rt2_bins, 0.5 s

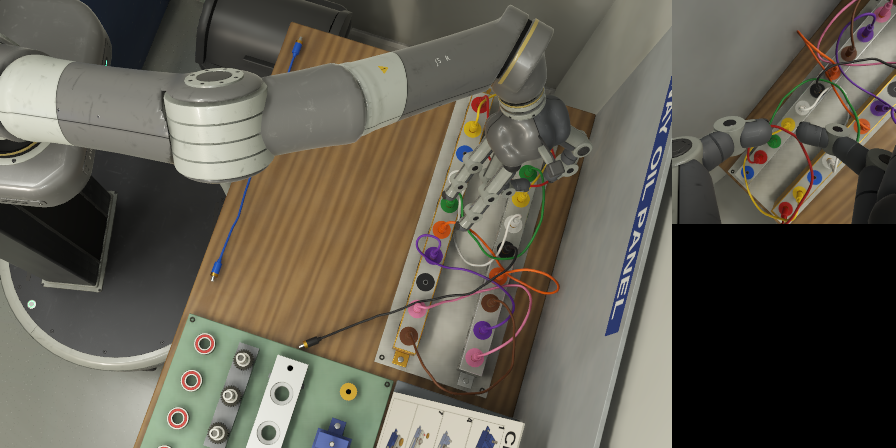R 806 11 190, 33 -33 -89, -89 -42 -18, 22, tips 0 -24 158, 30 124 158, 0 22 160, -30 125 157. Base. Camera 543 -364 1408, -2 23 -97, 99 10 0

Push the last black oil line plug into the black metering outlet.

0 53 71 127 151 153 71 215 128 128 128 128 128 128 128 128 128 128 128 128 128 128 128
